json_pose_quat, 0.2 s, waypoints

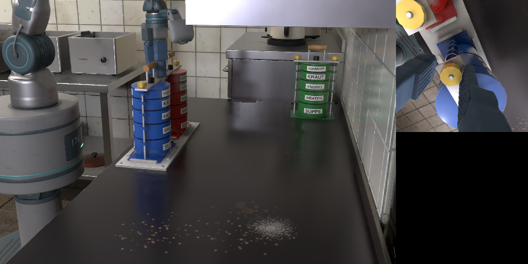R 484 -93 238, 4 -5 -100, 68 -73 7, 33. Base. Camera 770 -1426 505, -12 94 -32, 99 13 0
{"arm": {"position": [0.484, -0.093, 0.238], "rotation": [0.032, 0.931, 0.363, 0.011], "gripper": 0.033}, "base": [0.000, 0.000, 0.000]}

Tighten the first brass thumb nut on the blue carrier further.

{"arm": {"position": [0.488, -0.087, 0.237], "rotation": [0.029, 0.816, 0.577, 0.022]}}
